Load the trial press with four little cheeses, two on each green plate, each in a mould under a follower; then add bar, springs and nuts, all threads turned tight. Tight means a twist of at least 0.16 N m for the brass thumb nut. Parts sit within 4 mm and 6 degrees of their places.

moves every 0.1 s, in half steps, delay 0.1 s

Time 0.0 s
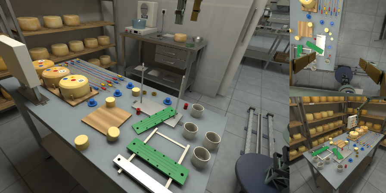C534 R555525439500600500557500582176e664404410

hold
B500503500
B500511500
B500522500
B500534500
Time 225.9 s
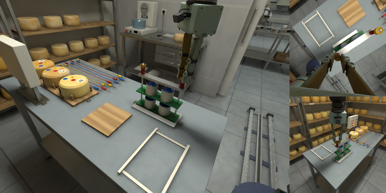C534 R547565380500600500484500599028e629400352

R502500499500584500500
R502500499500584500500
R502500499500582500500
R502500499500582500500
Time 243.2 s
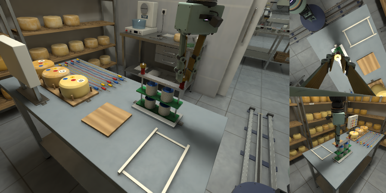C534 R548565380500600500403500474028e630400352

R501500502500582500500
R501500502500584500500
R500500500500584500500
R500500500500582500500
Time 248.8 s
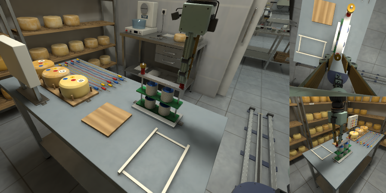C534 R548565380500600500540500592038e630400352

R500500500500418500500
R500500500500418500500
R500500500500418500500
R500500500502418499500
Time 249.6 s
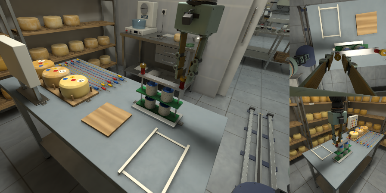C534 R548565380500600500428500570038e629400352

R500500500500418500500
R500500500500418500500
R500500500500416500500
R500500500500418500500
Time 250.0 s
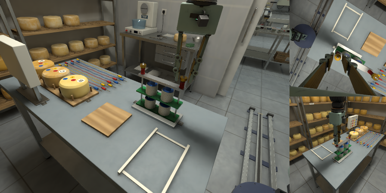C534 R548565380500600500400500509038e630400352

R500500500500418500500
R500500500500426500500
R500500500500454500500
hold
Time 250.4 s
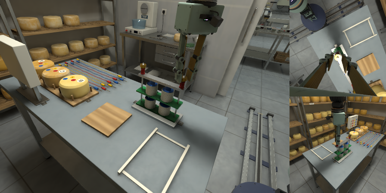C534 R548565380500600500411500455038e629400352

hold
R500500500500500500484
R500500500
hold
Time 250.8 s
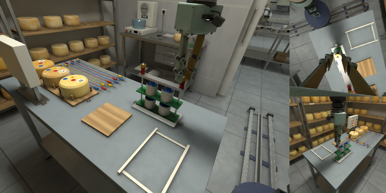C534 R548565380500600500412500452034e629400352

hold
hold
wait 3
R500500500500534500500
R500500500500568500500
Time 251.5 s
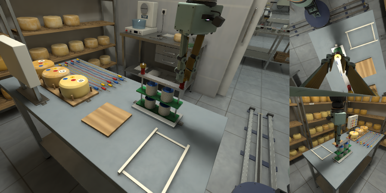C534 R548565380500600500411500454028e629400352

R500500500500582500500
R500500500500582500500
R500500500500584500500
R500500500500582500500
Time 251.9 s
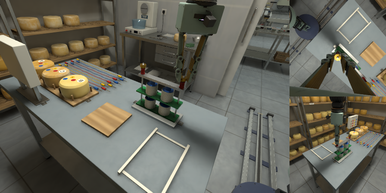C534 R548565380500600500401500512028e629400352

R500500500500582500500
R500500500500582500500
R500498500500582500500
R500498500500582500500
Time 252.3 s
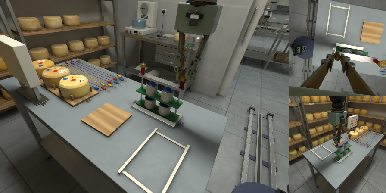C534 R548565380500600500425500566028e629400352

R500498500500582500500
R500498500500582500500
R500498500500582500500
R500498500500582500500
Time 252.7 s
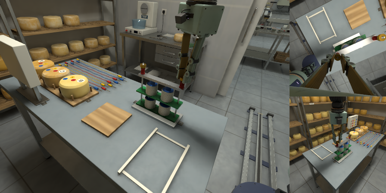C534 R548565380500600500476500597028e629400352

R500498500500582500500
R500498500500582500500
R500498500500584500500
R500498500500584500500
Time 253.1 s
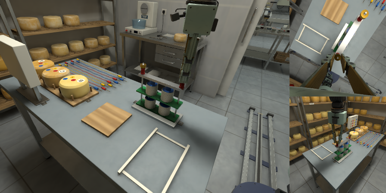C534 R548565380500600500535500594028e629400352

R500498500500582500500
R500498500500582500500
R500498500500582500500
R500498500500582500500
